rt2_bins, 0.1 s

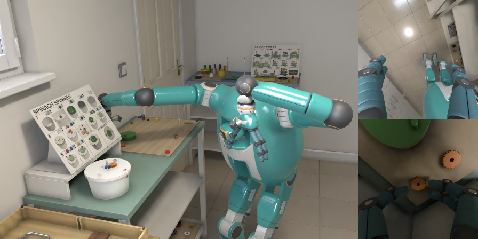R 424 -641 28, 0 -2 -100, 16 99 -2, 36, tips 0 -27 129, 12 26 131, -12 26 131. L 390 260 234, 0 0 -100, 0 -100 0, 126, tips 0 75 145, 12 -74 147, -12 -74 147. Base. Camera 1329 1003 775, -62 -72 -33, -75 66 -5

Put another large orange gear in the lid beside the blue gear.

0 128 128 123 128 128 128 182 128 128 128 128 128 128 128 128 128 128 128 128 128 128 128 0 128 128 128 128 128 128 128 128 128 128 128 128
